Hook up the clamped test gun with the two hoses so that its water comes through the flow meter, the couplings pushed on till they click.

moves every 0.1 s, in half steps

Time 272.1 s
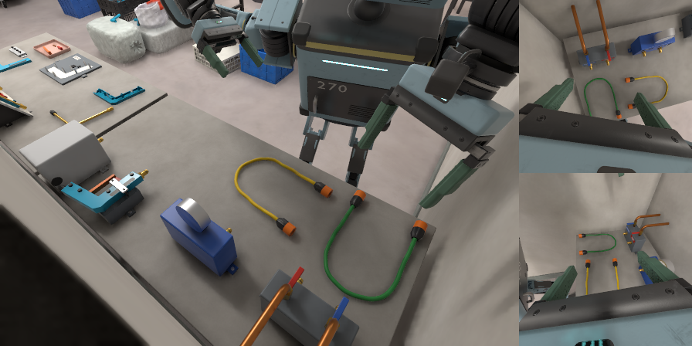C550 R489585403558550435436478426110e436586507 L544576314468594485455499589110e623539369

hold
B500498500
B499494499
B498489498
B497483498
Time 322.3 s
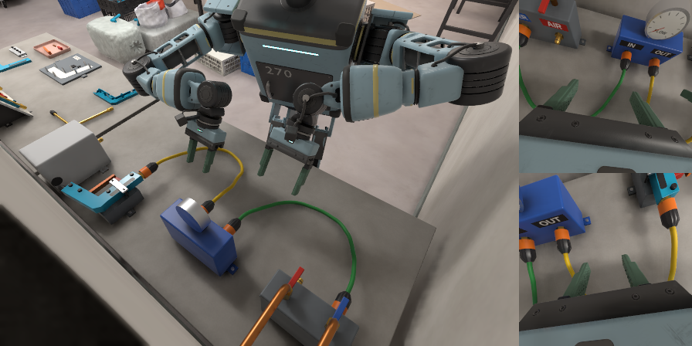C550 R451654388469586460421500561058e405616454 L507638359464581453420500560093e601572372

hold
hold
hold
hold
hold
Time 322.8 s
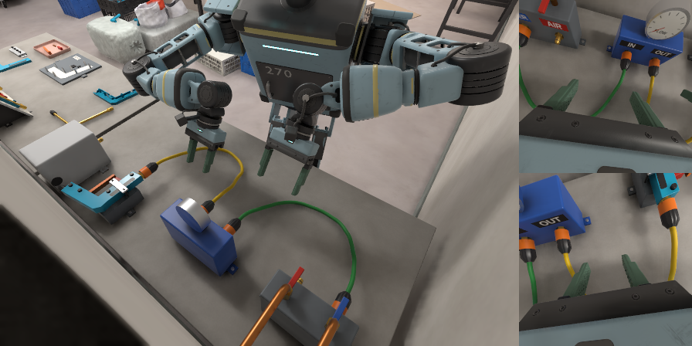C550 R451654388469586460421500561058e405616454 L507638359464581453420500560093e600572372

done
